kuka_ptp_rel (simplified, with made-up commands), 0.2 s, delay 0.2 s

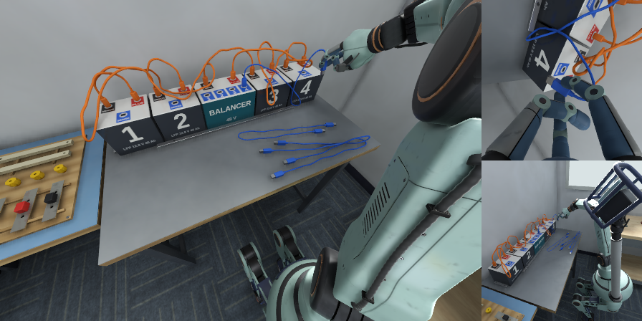R joints 54 5 90 61 57 -71, 506 -330 200, 76 2 -65, 65 -9 75, 21, tips 0 28 102, 13 0 149, -13 3 149. Torso joints 34. Base. Camera 86 180 448, 54 -24 -81, -41 -91 0

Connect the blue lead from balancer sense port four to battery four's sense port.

PTP_REL {A1 -3.14, A2 3.67, A3 -4.77, A4 -1.73, A5 -2.25, A6 3.10}
GRIP(5.8)
